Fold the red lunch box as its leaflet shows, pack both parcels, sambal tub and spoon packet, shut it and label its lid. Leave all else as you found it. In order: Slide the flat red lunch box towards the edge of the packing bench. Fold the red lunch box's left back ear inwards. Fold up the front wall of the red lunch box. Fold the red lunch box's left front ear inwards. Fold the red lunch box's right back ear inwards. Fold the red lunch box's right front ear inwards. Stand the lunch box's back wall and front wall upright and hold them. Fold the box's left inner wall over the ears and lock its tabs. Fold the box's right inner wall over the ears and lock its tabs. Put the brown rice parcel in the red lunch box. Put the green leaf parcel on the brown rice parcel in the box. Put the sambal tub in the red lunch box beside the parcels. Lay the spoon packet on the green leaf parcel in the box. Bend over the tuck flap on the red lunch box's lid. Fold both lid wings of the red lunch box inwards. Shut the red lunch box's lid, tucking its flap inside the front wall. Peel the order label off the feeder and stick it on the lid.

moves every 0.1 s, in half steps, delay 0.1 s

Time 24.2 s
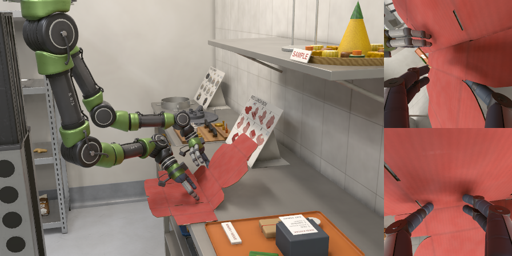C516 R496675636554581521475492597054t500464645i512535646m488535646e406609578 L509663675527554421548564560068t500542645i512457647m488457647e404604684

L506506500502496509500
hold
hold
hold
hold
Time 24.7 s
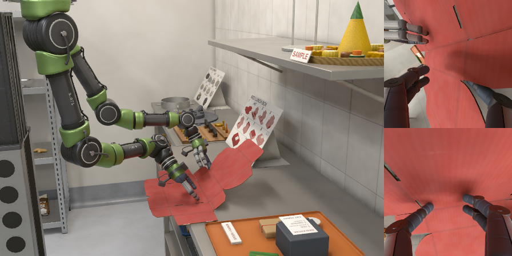C516 R495675636554581521475492597054t500464645i512535646m488535646e406609578 L510665676526557422541566563069t500543645i512457647m488457647e408603684

hold
Ri500504502
L501500499
hold
hold
L500500500
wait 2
Ri500505501 L497502506499498501500
L494502514498496504500
L486504529498494510500
L481504542497492514500
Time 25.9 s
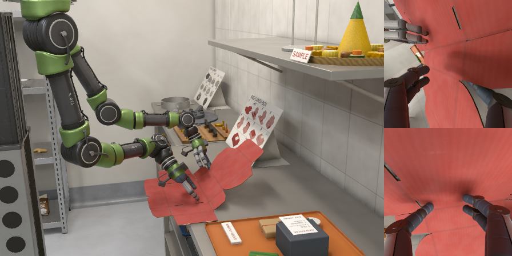C516 R496675636554581521475492597054t500464645i512536646m488535646e406609578 L510665677527557422540567563069t500543645i512457647m488457647e408603684

Rt500500501 L475504550497490517500
L473500550498488518500t500501501
L465488533504490513500
L457474510508494509500
Ri500505502 L448466485511498503500
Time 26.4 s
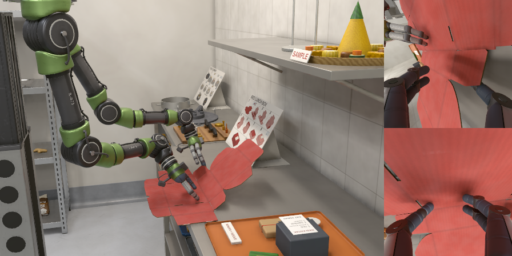C516 R495675636554581520476492597054t500464646i512536646m488535646e406609578 L505665686526559424528571565070t500544646i512457647m488457647e407603687

L448460467510498502500
Rt500499500 L450462451
L457468439
L470478427t500499499
L486490417t500498499
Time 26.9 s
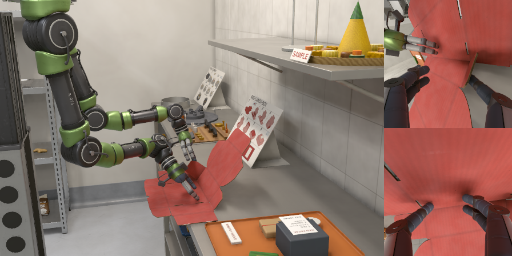C516 R495675636554581521475492597054t500463646i512535647m488535646e406609578 L495657678527564428526568569071t500545646i512457647m488457647e394608681

L503506415
L519520420
L531534433t500498500
L536542448
Ri500506501 L531540466
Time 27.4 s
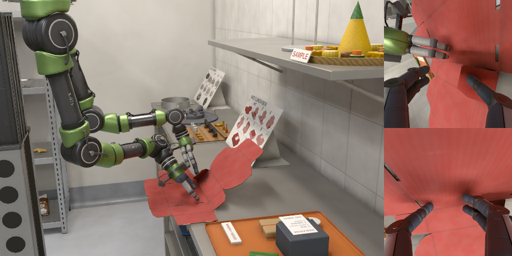C516 R495675636554581521475492597054t500463646i512535647m488535646e406609578 L497660662526564427526568569070t500544645i512457647m488457647e392608677

L522532480
L513518491
Rt500499500
hold
Lt500501501
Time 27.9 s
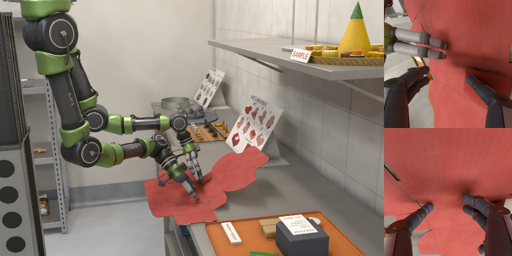C516 R496675636554581521475492597054t500464645i512535646m488535646e406609578 L501665659526563427526568569069t500543645i512457647m488457647e397607677

hold
hold
Lt500502500
Ri500506502
L494492503
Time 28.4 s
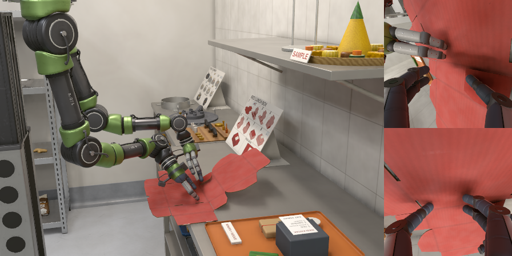C516 R496675636554581521475492597054t500464645i512535646m488535646e406609578 L501665659526563427526568569069t500543646i512457647m488457647e397607677

L485480511
L471462530
L460452551
L460458578t500501500
L462470595499498501500
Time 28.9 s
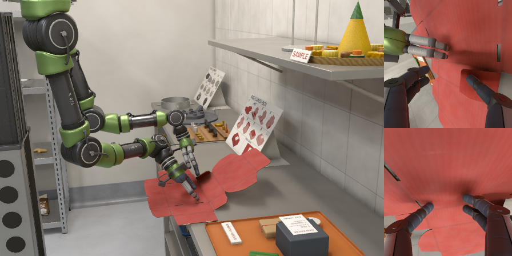C516 R496675636554581521475492597054t500464645i512535647m488535646e406609578 L496659664526564427526568569070t500544646i512457647m488457647e393608677

L442484584494484505500t500499500
L416490559491466508500t500499500
L389496527487450512500
L377496502487442512500
R497508497i500507501 L378498482485436511500
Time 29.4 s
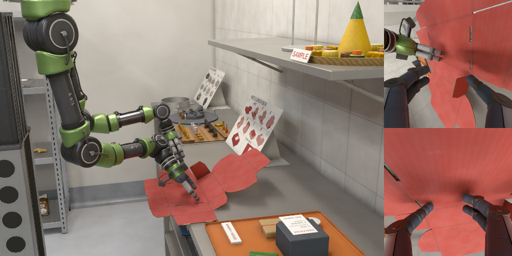C516 R496675636554581521475492597054t500463645i512535647m488535646e406609578 L481656677537561430509572568070t500544646i512457647m488457647e380610677

R496502496499504501500 L384500471487436509500
R496494496495504510500 L392504463484436506500
R497486494492504518500 L397506459484436506500
R502482496487504533500i500504501 L403510457479436506500
R504480499484502545500i500497500 L408516454474438507500
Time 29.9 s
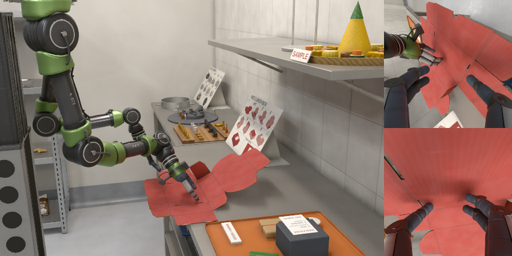C516 R495674636549585518477493597058t500463646i512541648m488535646e407609579 L459657672562558447475578557070t500544646i512457647m488457647e349608666

R507486499482500552500i500495499 L417528451470442512500
R510490499482500555500i500494499 L428542452467444514500
R510502499483500549500 L445558453464446520500
R508512500486500540500 L462570453461448523500
R504522499490500528500 L485574454462448527500
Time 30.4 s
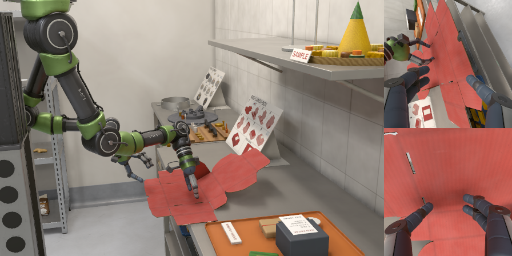C516 R496673635517598506480497598055t500463646i512536647m488535646e420604589 L444664662575555464450583523070t500544646i512457647m488457647e328600667

R500528497 L503570456465448527500
R499526499 L526556460472448526500
R497520497 L544540465477448522500
R497520497t500501500 L556522475484458518500
L563510485490470512500
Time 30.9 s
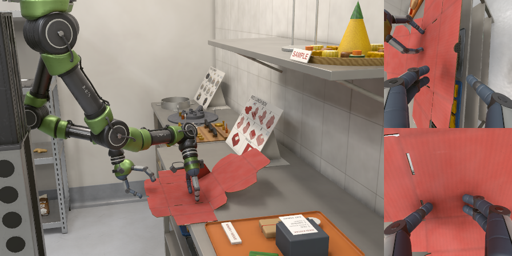C516 R497676635508600503480499598056t500462645i512535646m488535646e427601594 L448677655576562480435575483070t500544646i512457647m488457647e334603677

L555500495495484507500
Rt500502501 L542496502
L525496504
Rt500502501
R497520497501500499500
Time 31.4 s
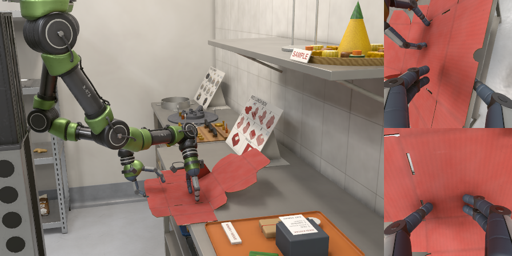C516 R497676635508600502480499598055t500462645i512536646m488535646e427600595 L457677654575564485435571475070t500544646i512457647m488457647e343607677

Rt500503501i500500502
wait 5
Rt500504500
hold
Ri500501501 L504502499
hold
hold
R497520497 L501500499
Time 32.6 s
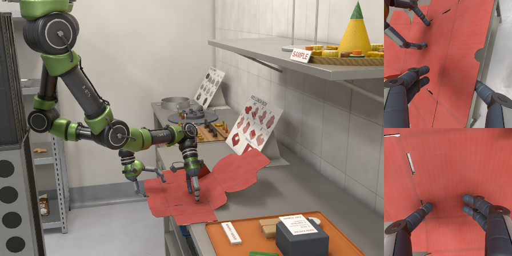C516 R497676635508600503480499598055t500463646i512536646m488535646e427600595 L457677654575564485435571475070t500544646i512457647m488457647e344607677

L500496500500498500500
Rt500504500i500500502 L500488500
L500472500
L501454499
L508438500
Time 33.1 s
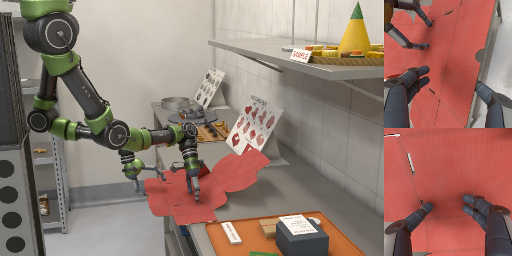C516 R497675635508600503480499598055t500463645i512536647m488535646e427601594 L457674654576564486435571474070t500544646i512457647m488457647e344607677

L518428502
Rt500505500 L534428507
L548434510
L562448511t500496500
L575462513t500493500
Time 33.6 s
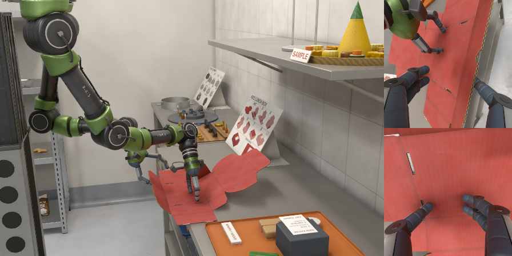C516 R497675635508600503480498598055t500463645i512536647m488535646e427601594 L462661655576564486435571474076t500550646i512457647m488457647e345607676

L580480513t500491500
L579498514t500490500
L569512513500498500500t500489500
Ri500500501 L552516509t500489500
L534514507t500489500
